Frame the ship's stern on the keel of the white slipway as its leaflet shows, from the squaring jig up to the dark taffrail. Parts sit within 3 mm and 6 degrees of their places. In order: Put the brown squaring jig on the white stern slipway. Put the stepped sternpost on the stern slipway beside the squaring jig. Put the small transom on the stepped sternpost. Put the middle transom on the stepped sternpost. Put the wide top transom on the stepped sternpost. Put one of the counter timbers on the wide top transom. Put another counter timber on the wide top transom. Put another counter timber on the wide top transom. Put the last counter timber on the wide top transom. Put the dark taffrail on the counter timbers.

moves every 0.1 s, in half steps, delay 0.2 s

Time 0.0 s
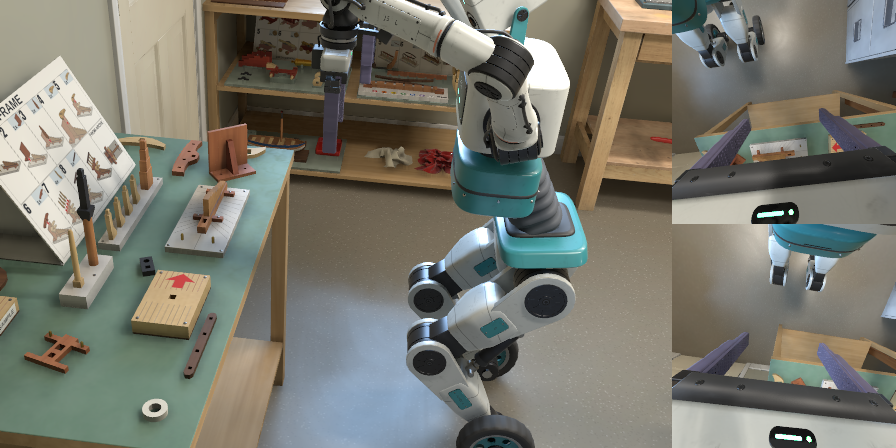C532 R528656671500600500490500400128e563601736 L508650571500600500490500400128e573602539

hold
R500496500 L500496500
R500484500e500484500 L500484500e500484500
R500468500e500466500 L500468500e500466500
R500456500e500456500 L500456500e500456500
R500448500e502456498 L500448500e498454502
R500448500e502456498 L500448500e499456504
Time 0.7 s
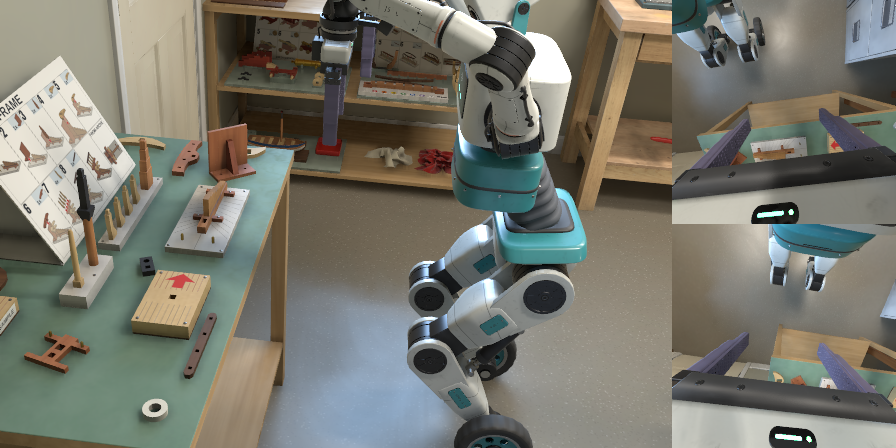C532 R528649671500600500490500400128e563595736 L508644571500600500490500400128e573596539

R500456500e500460500 L500456500e500458502
R500462500e500460500 L500462500e500460500
R500462500e500460500 L500462500e500460498
R500462500e500460500 L500462500e500460498
R500460500e500460500 L500460500e500460500
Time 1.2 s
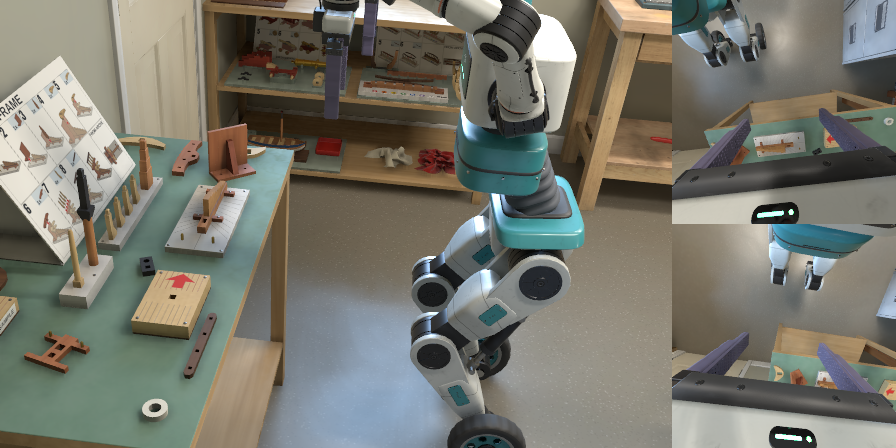C532 R527638671500600500490500400128e563586735 L508633571500600500490500400128e573586539

R500462500e500460500 L500462500e500460500
R500470500e498462502 L500472500e501462496
R500486500e499476504 L500486500e501478494
hold
hold
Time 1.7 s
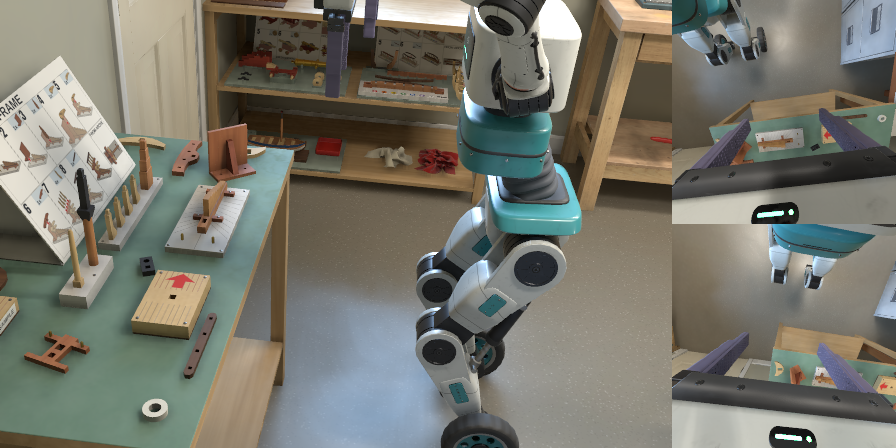C532 R528629671500600500490500400128e563575736 L508623571500600500490500400128e573575539

hold
hold
hold
L500500500 B500500504
B500500513
B500500525
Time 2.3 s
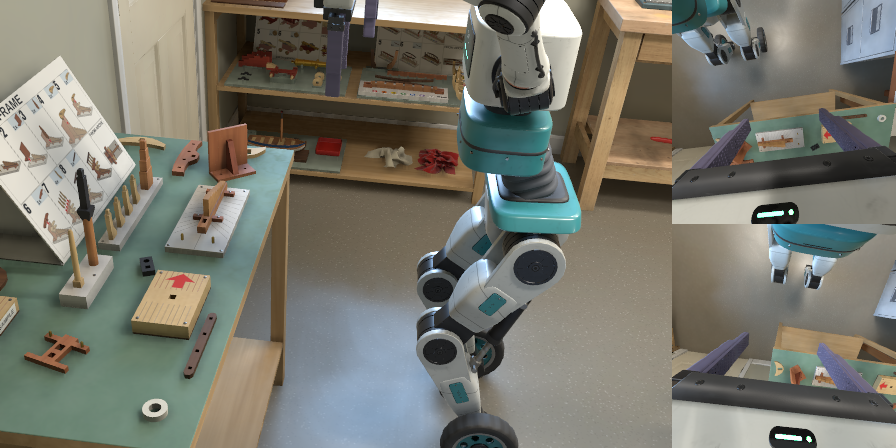C532 R527629670500600500491500400128e562574736 L508623571500600500491500400128e573575538

L502500498 B500500536
B500500546
L502500498 B500500555
R500500498 B500500563
B500500569
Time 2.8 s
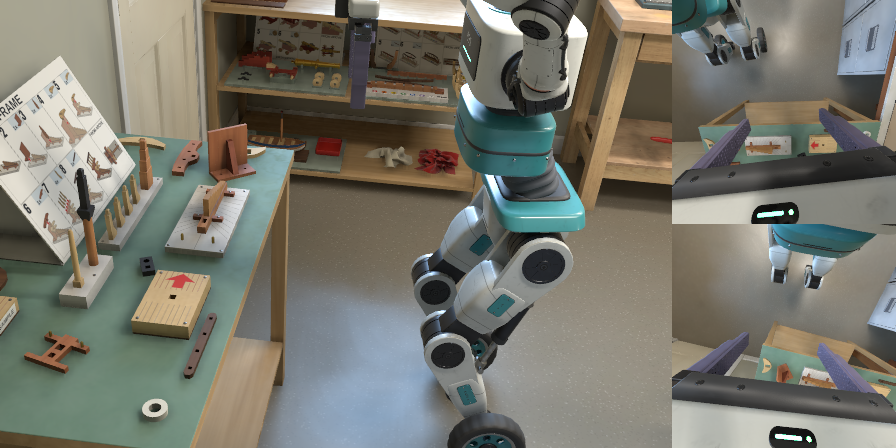C532 R525629657500600500505500400128e550574727 L520623555500600500505500400128e590575533

B500500573
B500500576
L502500500 B500500578
B500500578
B500500576
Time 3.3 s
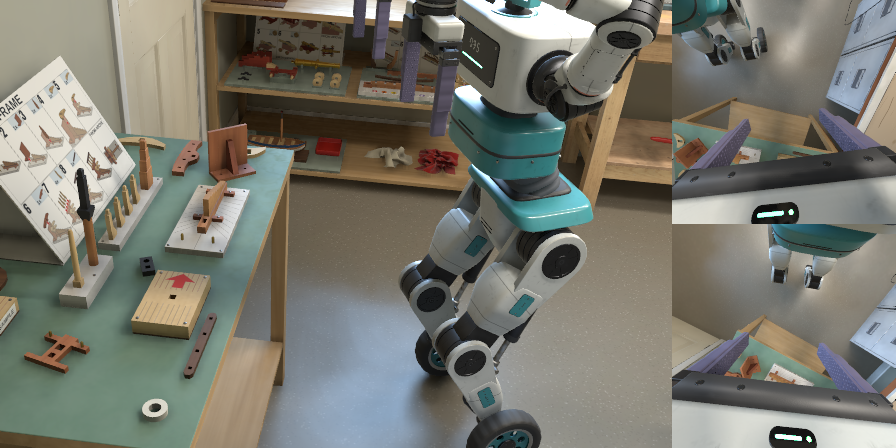C532 R525629633500600500530500405128e534574710 L546623534500600500530500405128e616575530

B500500572
B500500567
B500500561
L498498500 B500500553
B500500544
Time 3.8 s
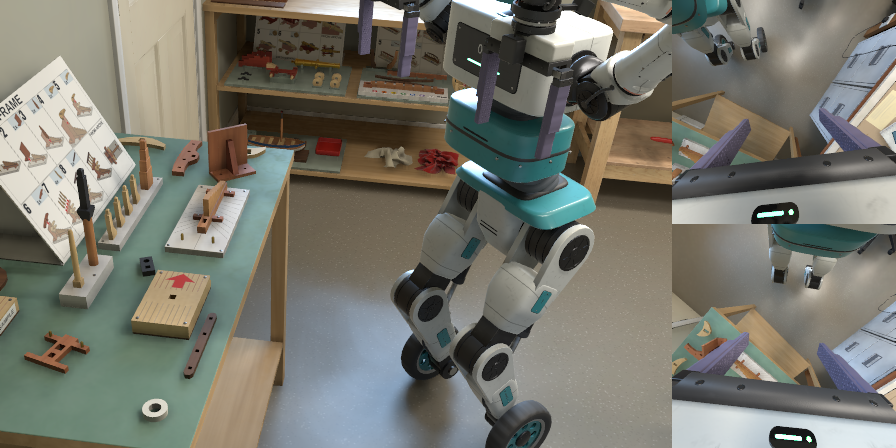C532 R532629609500600500555500416128e520574684 L580624519500600500555500416128e649575534

B500500534
R500500502 L498500500 B500500523
B500500511
R498500502 L496500501 B504500504
B514500506
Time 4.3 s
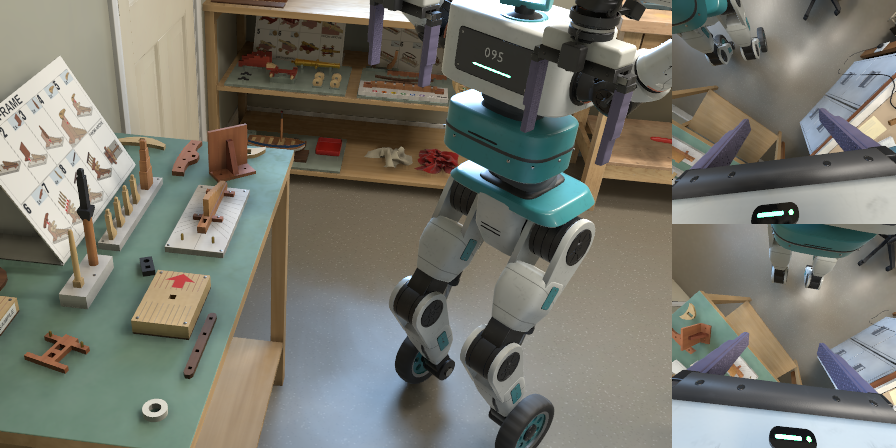C532 R539629598500600500566500425128e515574668 L597623515500600500566500424128e666575540

B528500512
B541501518
B551501523
L502502498 B557501526
R500500498 B560501527
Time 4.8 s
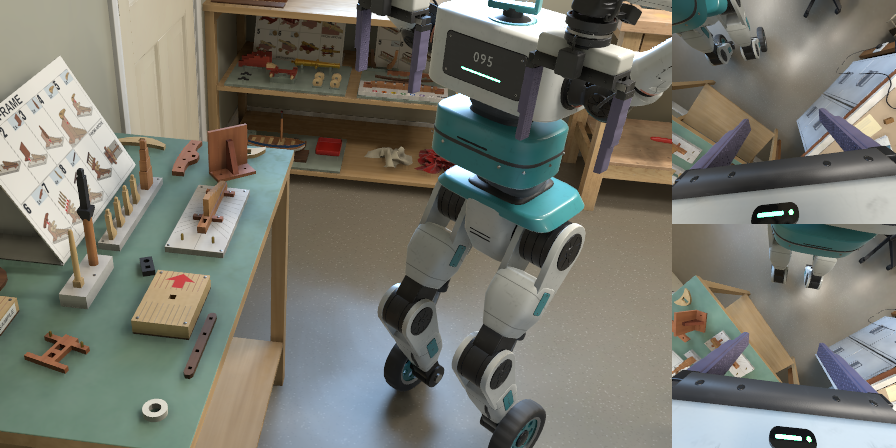C532 R529629583500600500569500428128e502574652 L592623503500600500569500428128e659575531

B560502527
B556502525
B549501522
B539500517
R501498504 L499498504 B526500512
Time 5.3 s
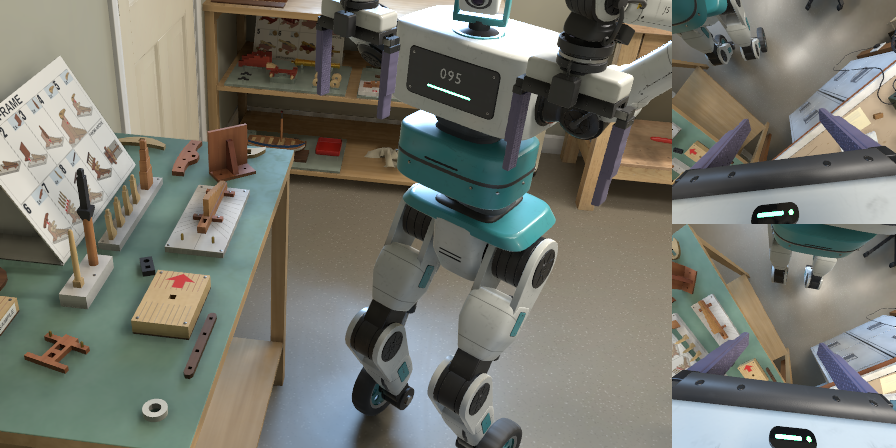C532 R514629555500600500576500435128e483574624 L584624481500600500575500434128e649575517

B512500506
B505500496
B508500482
B517500467
L493502495 B525499453
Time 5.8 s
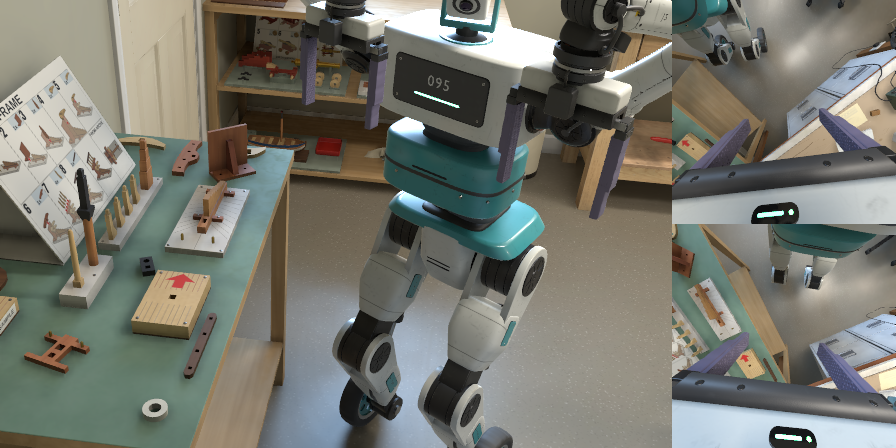C532 R508628547500600500576500435128e474574612 L578623473499600500576500435128e642575508

R496502499 B531499442
B535498434
R498500502 B538498430
B538497430
B535498434
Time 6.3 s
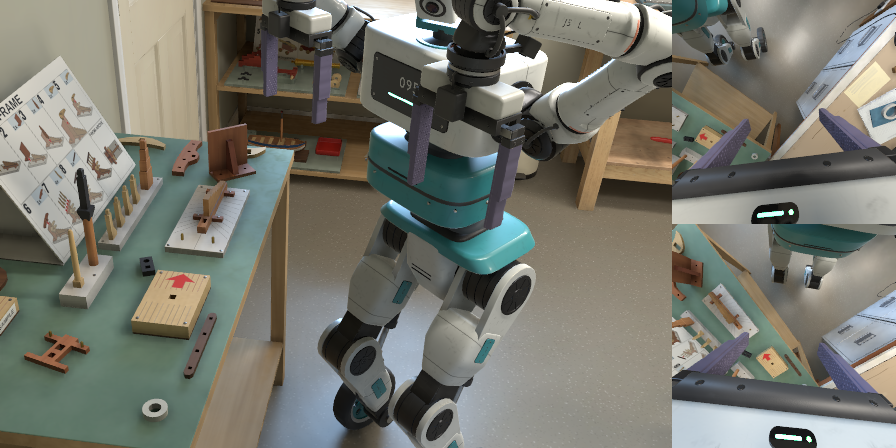C532 R487628551500600500562500422128e468574621 L541623465500600500562500421128e615575490

B531498442
B525499452
B518499465
R502500500 B510500481
R504498499
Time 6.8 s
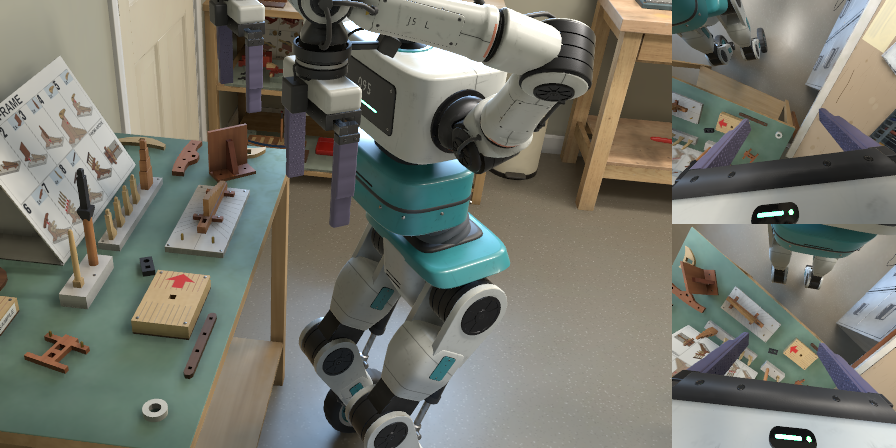C532 R464629561500600500543500410128e461574634 L498623465500600500543500410128e573574472

R503498497 L506500499
hold
hold
hold
R499478504500504500500
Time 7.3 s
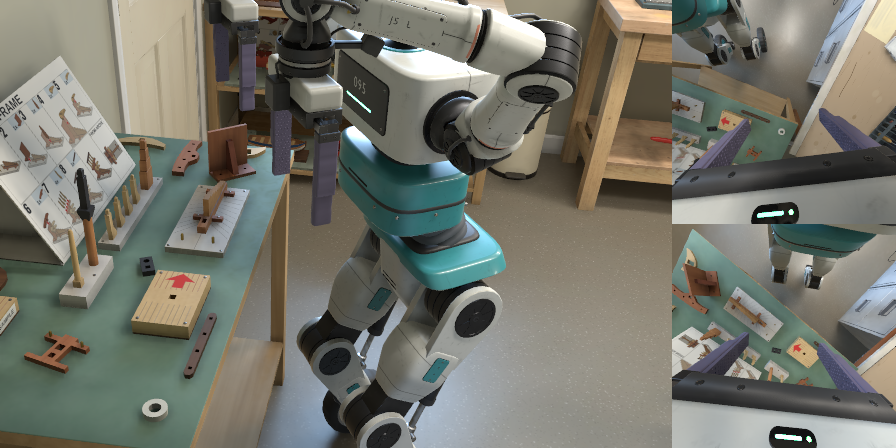C532 R462629562500600500542500409128e460574636 L495623466500600500542500409128e568575470

R499460513500512500485
R497476531500530500500
R491510551500548500470
R488532564500560500500e509500568
R489540568500564500460e512502573
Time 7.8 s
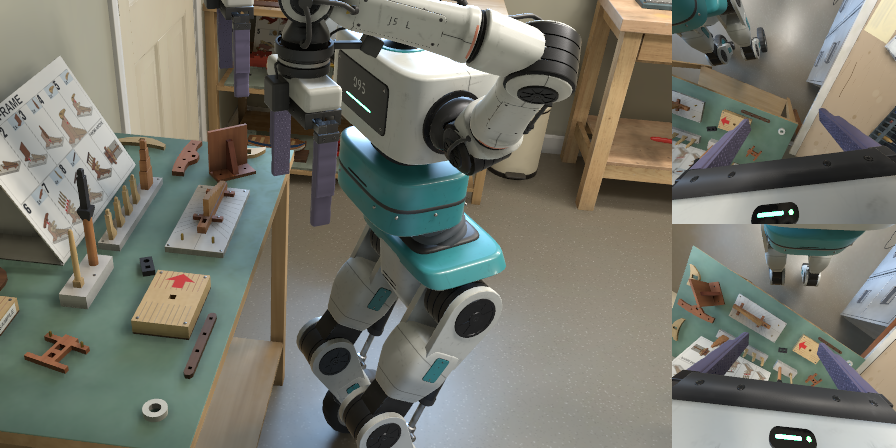C532 R461625568500600500521500402126e462573642 L495623465500600500541500409128e568575470

R489542568500566500479e510508572
R489544568500566500482e510514570
R489544568502566498500e513518567
R487544569502566498485e514520564
R487544569500564500500e513526565
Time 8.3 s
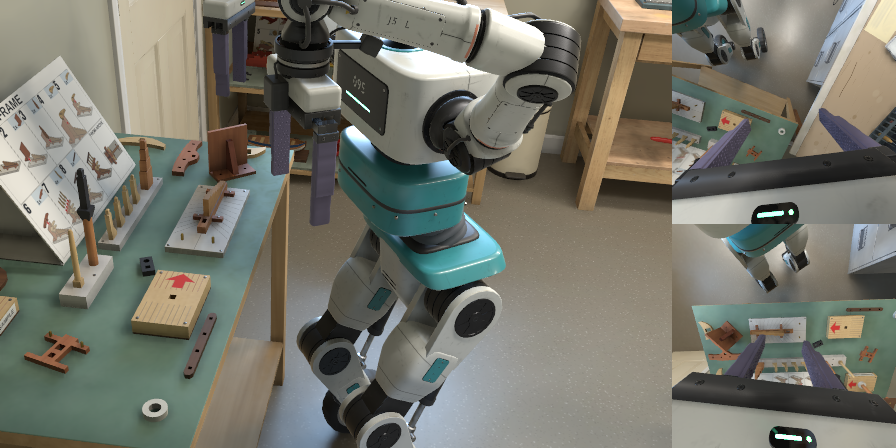C532 R458637587500600500460500408068e465576662 L495623466500600500541500409128e568575470

R489544568500564502490e502540565
R489544568502566500500e496556562
R487542569502566500497e500560562
R487544569502566500500e508560562
R489544568500566500500e509566559
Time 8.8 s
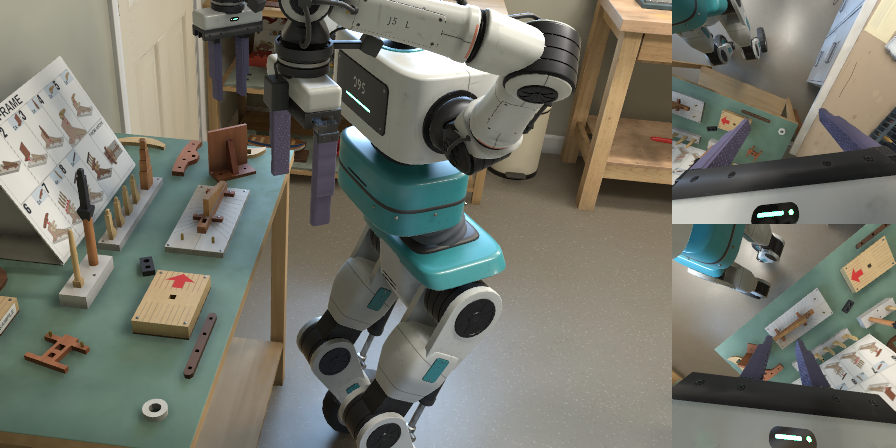C532 R455648604500600500417500444040e466585677 L495624466500600500541500409128e568575470

R489544570502566500500e513570559
R489544568502566500500
R489544568502566500500
R489542568502566502500
R487542569502564502500
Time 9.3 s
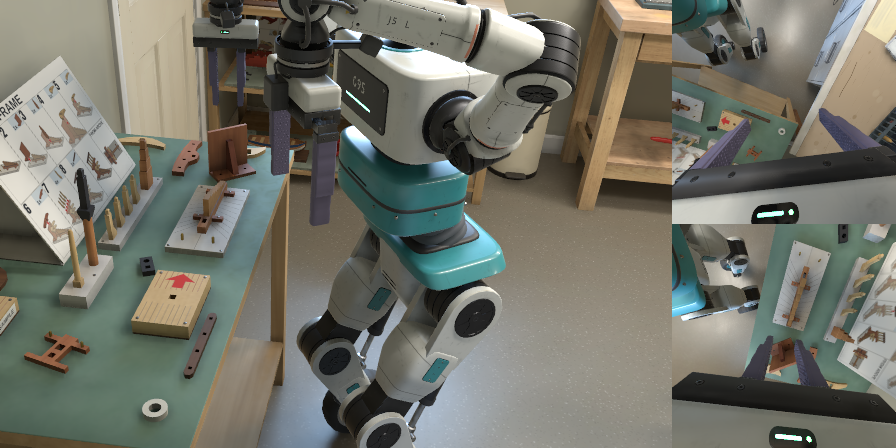C532 R452660623501600499400501503040e469604693 L495623466500600500541500409128e568575470

R489544568502564500500
R489544568502566500500
R489544568502564500500
R489540562502560500500e544560521
R490538554502552502500e542542515
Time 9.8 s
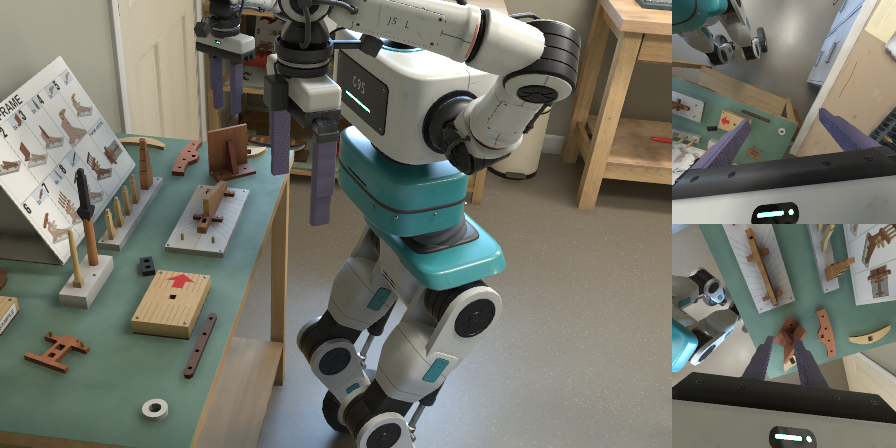C532 R448673643501600499424501566040e482631706 L495623466500600500541500409128e568575470

R492536537502534502500e533524511
R496532517500516502500e522510505
R499520506e511500502
hold
hold
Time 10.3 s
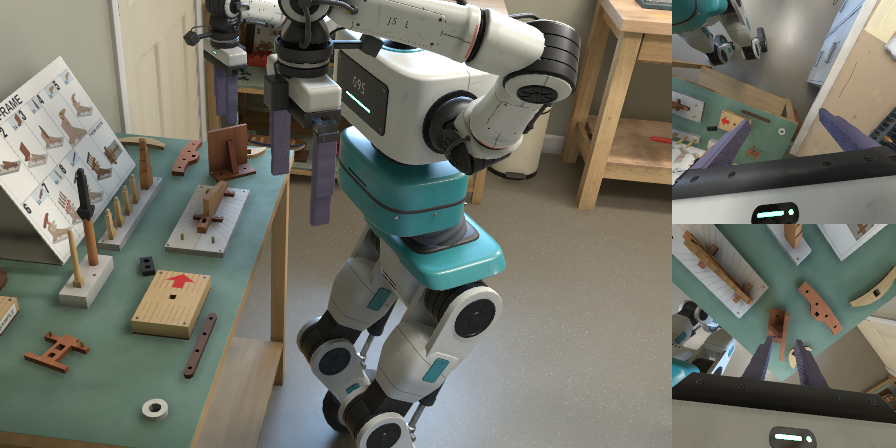C532 R447682652500600500446500584040e490637709 L495623466500600500541500409128e568575470

hold
R502518500
R502536500
R502540500
R500536500
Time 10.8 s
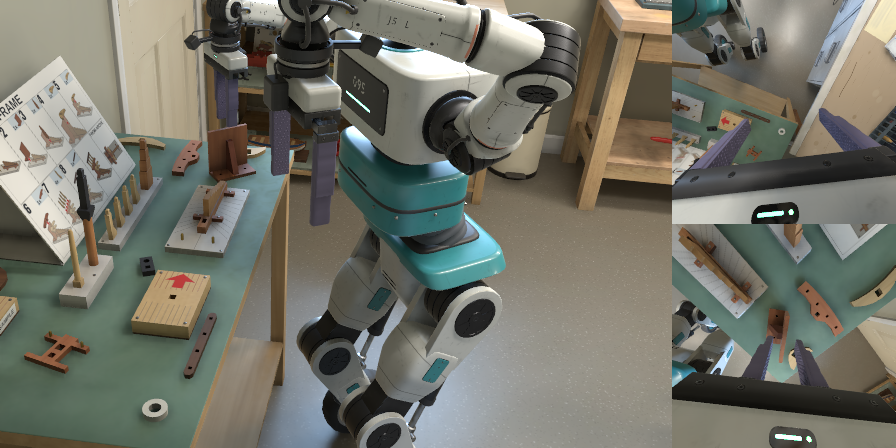C532 R447685651500600500445500584040e491638709 L495623466500600500541500409128e568575470

R500528500
R500520500500500500460
hold
hold
hold
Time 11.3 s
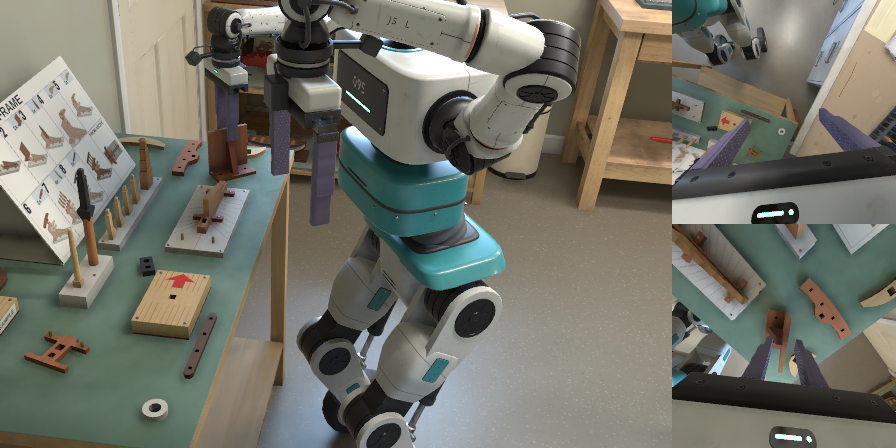C532 R447692651500600500445500584040e493638710 L495623466500600500541500409128e568575470

hold
hold
hold
hold
R500496500
R500480500
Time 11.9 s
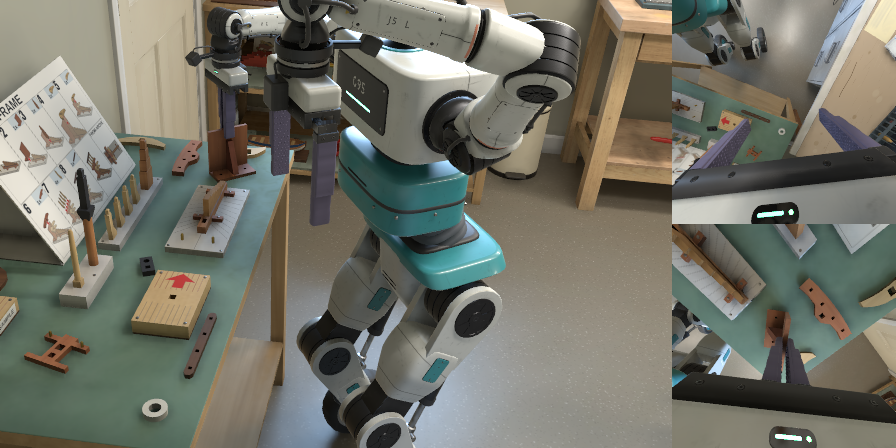C532 R447692651500600500445500584007e493639710 L495623466500600500541500409128e568575470

R499460494500502500500
R497446468500508500500
R497440439502516498500
R494448411502522498500
R494460393500526500500
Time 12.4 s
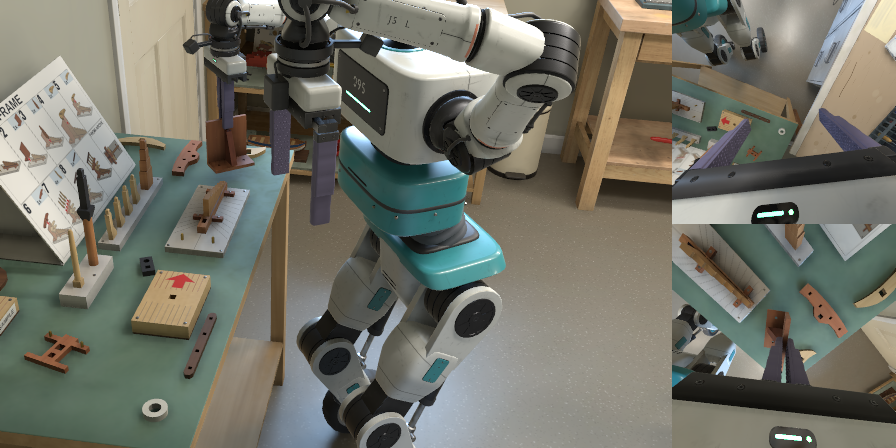C532 R447682645500600500451500587007e484632707 L495623466500600500541500409128e568575470

R495466384498528500500
R494466382498530500500e418414420
R494470380498530500500e426420410
R492474381498530500500e437428401
R492484381498530500500e446440395
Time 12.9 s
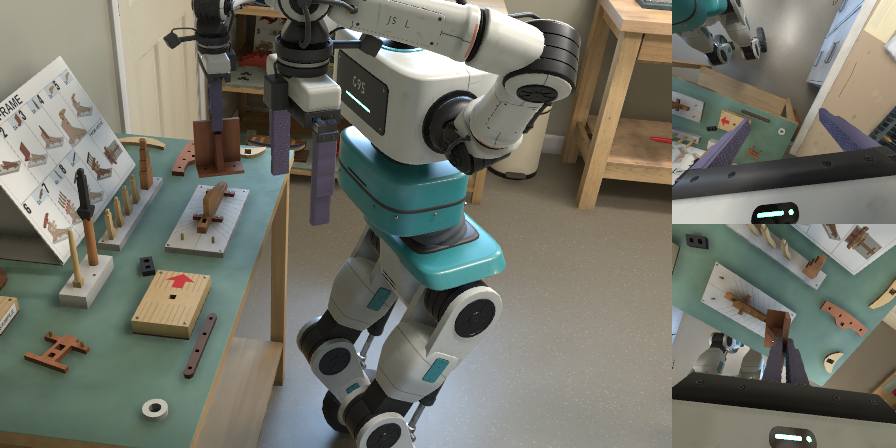C532 R445672617500600501472499596007e464613692 L495623466500600500541500409128e568575470

R491494379498530500500e453452390
R494508380498530500500e460466388
R493524387496528501500e468480392
R494544409496522501500
R494558436498516502500
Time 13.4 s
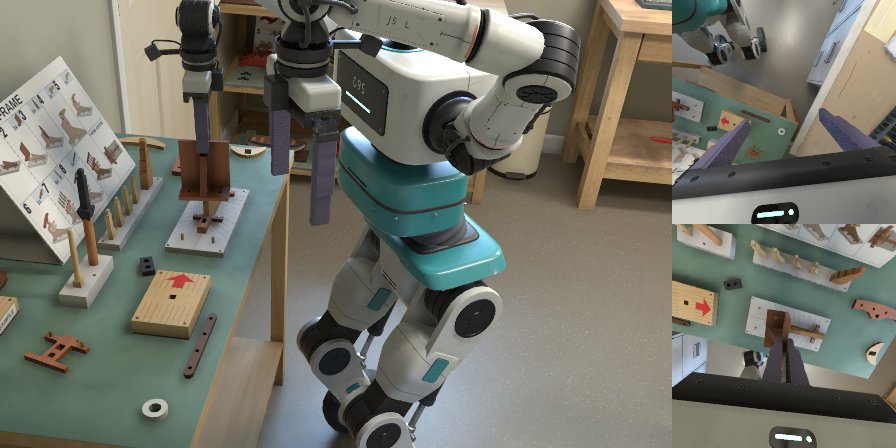C532 R443671585501600501500499600007e449597662 L495623465500600500541500409128e568575470

R494554466498510500500
R495538487
R498520498
hold
hold
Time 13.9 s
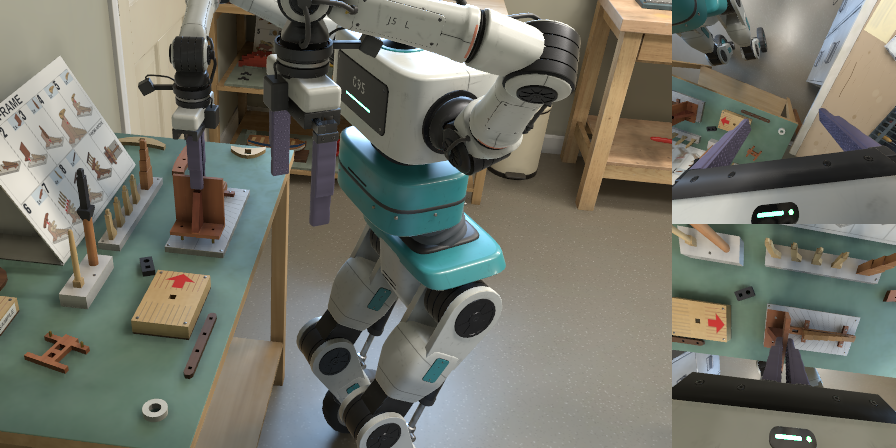C532 R442683573501600500511500599007e444600646 L495623466500600500541500409128e568575470

hold
R500502500500500502500
R498506500
R498508502
R498510502
R500510500
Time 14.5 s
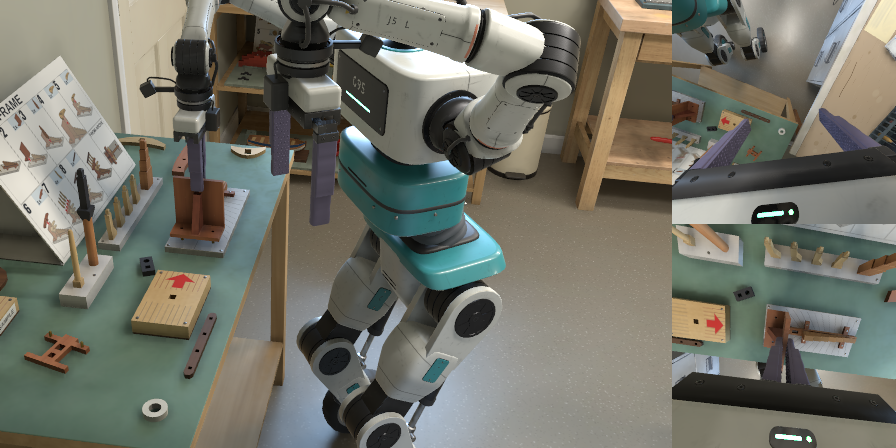C532 R442684573500600500511500599007e444600646 L495623466500600500541500409128e568575470

R500510500
R500510500
R500510500
R500510500
R500512500
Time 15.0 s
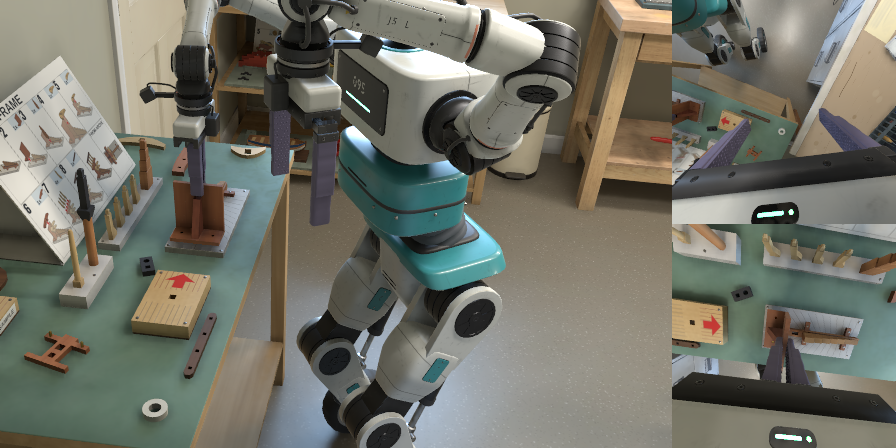C532 R442687573500600500511500599007e443602646 L495623466500600500541500409128e568575470

R500508500
hold
hold
R500502500500500500523
hold
hold
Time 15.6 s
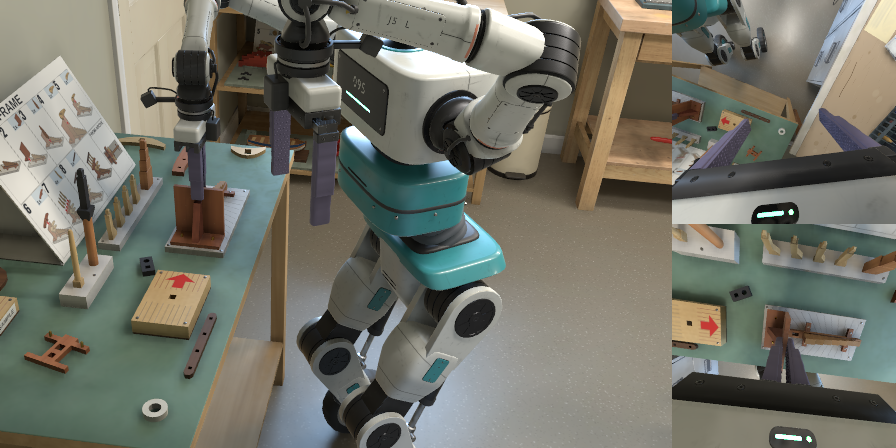C532 R442689573500600500511500599007e443602646 L495623466500600500541500409128e568575470

hold
hold
hold
R500486500
R500464500
R495438503
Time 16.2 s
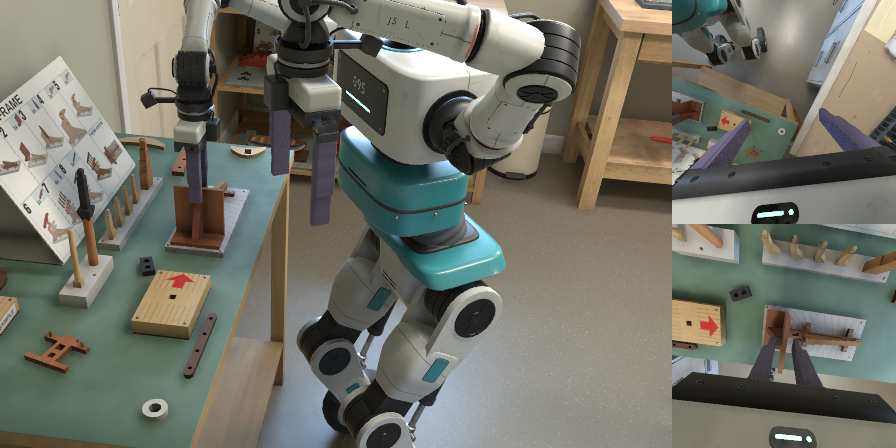C532 R442689573500600500511500599030e443602646 L495623466500600500541500409128e568575470

R489420513
R470430538
R442460572
R423486595500500500503e518514580
R417498603e520522578
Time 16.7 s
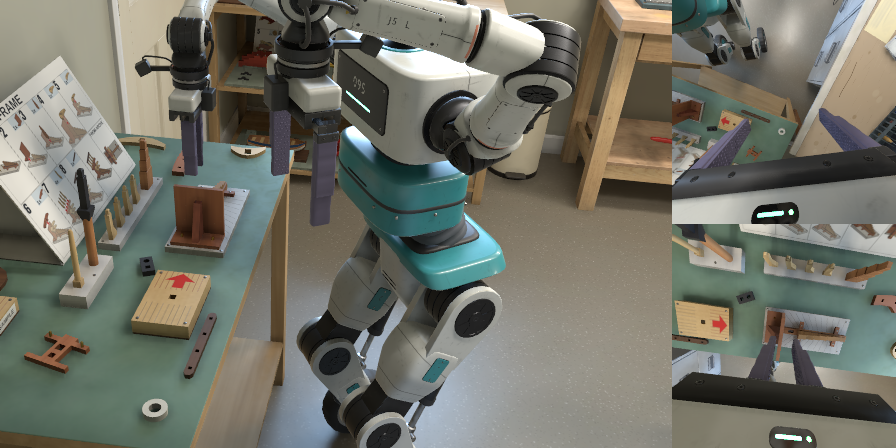C532 R439673577500600500511500599030e446598652 L495623465500600500541500409128e568575470

R417500605502500500505e519526567
R415502605e519526557
R418502600e516522546
R426502592e514518536
R446510570
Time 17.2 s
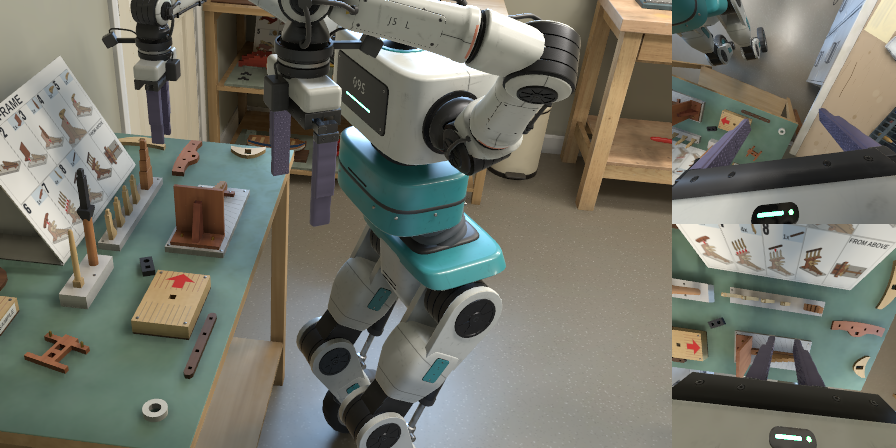C532 R417672604500600499511501599035e451604672 L495623466500600500541500409128e568575470

R468522538
R485522514
R495512505
hold
hold
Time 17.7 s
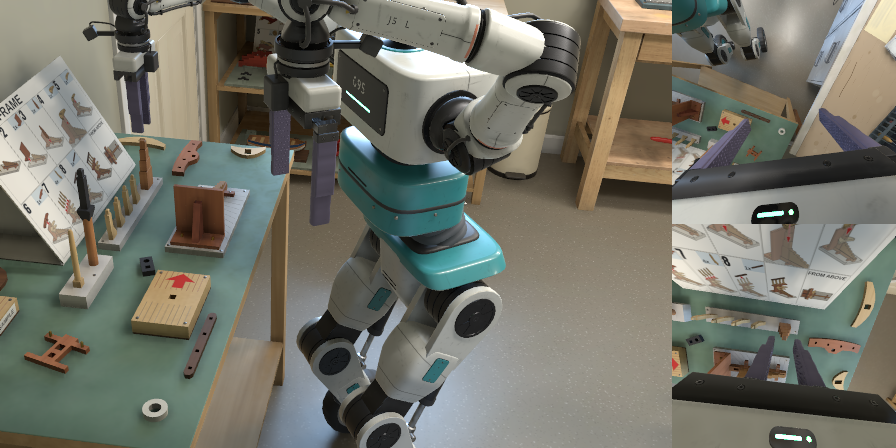C532 R405675620500600500511500599035e453608677 L495623466500600500541500409128e568575470

R500500498
hold
hold
R500500498
hold
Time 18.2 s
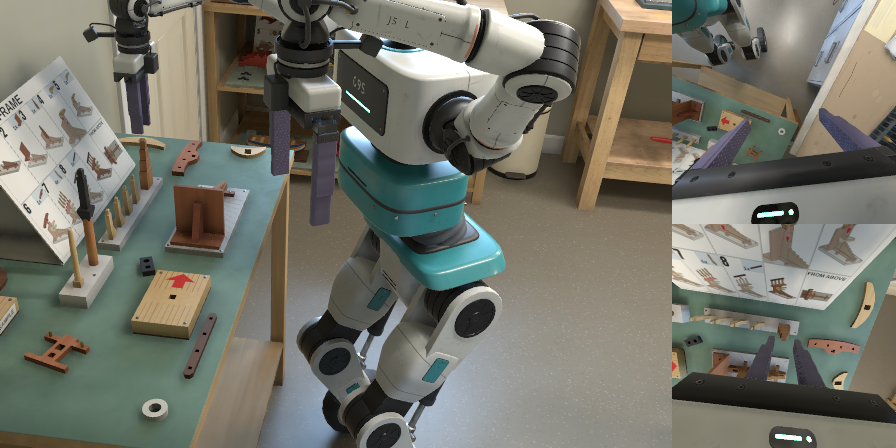C532 R405675620500600500511500599035e453608677 L495623466500600500541500409128e568575470

hold
hold
R502518500
R502536502
R500544502
R500540500
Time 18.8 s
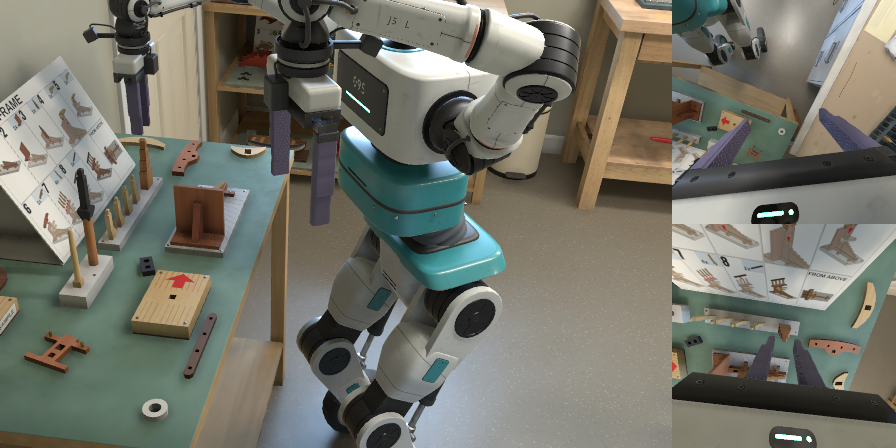C532 R405677620500600500511500599035e453608677 L495623466500600500541500409128e568575470

R500530500
R500522500500500500465
hold
R500504500
R500500500
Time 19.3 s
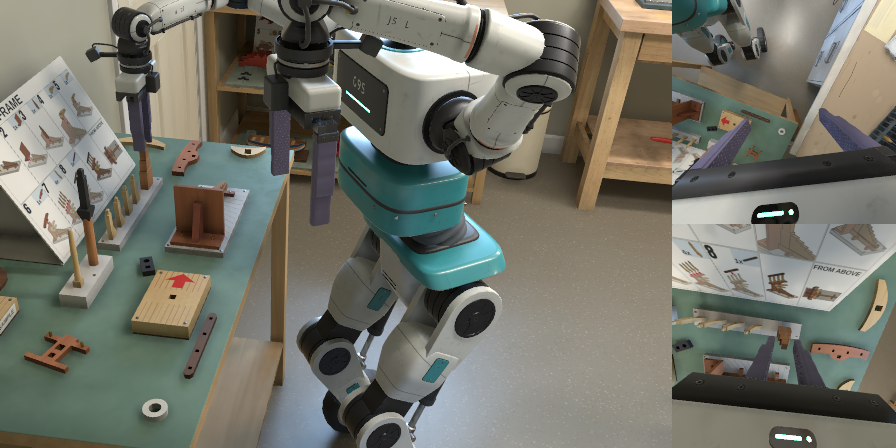C532 R405686620500600500511500599035e452612677 L495623466500600500541500409128e568575470

hold
hold
hold
hold
R500496500
R500478500
